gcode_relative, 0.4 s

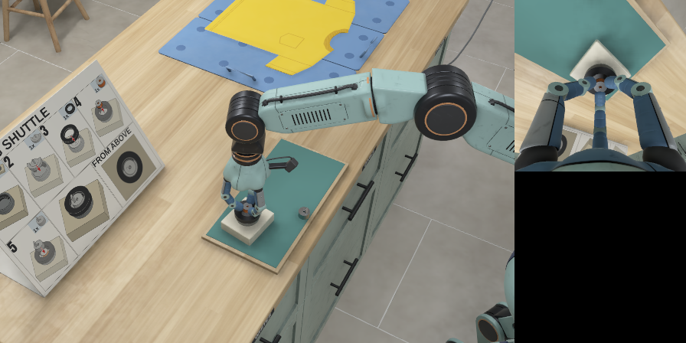R 449 500 79, 0 1 -100, -49 87 1, 16, tips 0 -16 147, 14 8 146, -14 7 146. Base. Camera -265 991 1126, 55 -40 -74, -59 -81 0

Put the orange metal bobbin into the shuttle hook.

G91 G1 X0.6 Y-0.7 Z-2.6 A0.0 B0.0 C0.0 S0.6
M100 (thumb) 0.0 -1.8 1.3
M100 (index) 1.8 0.7 1.0
M100 (middle) -1.8 1.2 1.1
